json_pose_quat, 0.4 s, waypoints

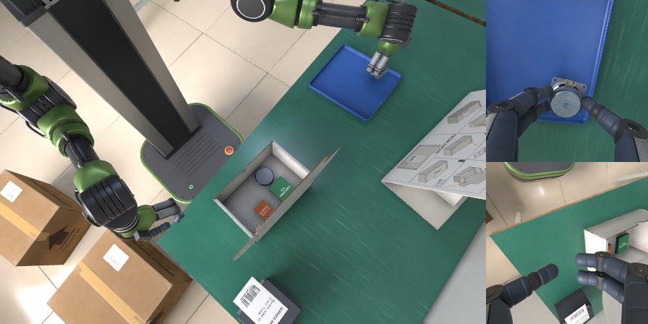R 429 -203 126, 21 40 -89, 8 91 42, 20, tips 0 -19 129, 12 18 131, -12 18 130. L 512 574 64, 0 0 -100, -10 100 0, 38, tips 0 28 145, 12 -27 146, -12 -28 146. Base. Camera 677 -83 846, -30 16 -94, 70 71 -11
{"right": {"position": [0.429, -0.203, 0.126], "rotation": [0.094, 0.059, 0.972, 0.209], "gripper": 0.020, "thumb": [0.000, -0.019, 0.129], "index": [0.012, 0.018, 0.131], "middle": [-0.012, 0.018, 0.130]}, "left": {"position": [0.512, 0.574, 0.064], "rotation": [0.001, -0.049, 0.999, -0.001], "gripper": 0.038, "thumb": [0.000, 0.028, 0.145], "index": [0.012, -0.027, 0.146], "middle": [-0.012, -0.028, 0.146]}, "base": [0.000, 0.000, 0.000]}

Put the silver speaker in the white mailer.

{"right": {"position": [0.429, -0.204, 0.126], "rotation": [0.094, 0.059, 0.971, 0.210]}, "left": {"position": [0.505, 0.425, 0.106], "rotation": [0.028, -0.037, 0.998, -0.037], "gripper": 0.023, "thumb": [0.000, 0.020, 0.143], "index": [0.012, -0.020, 0.145], "middle": [-0.012, -0.021, 0.145]}}
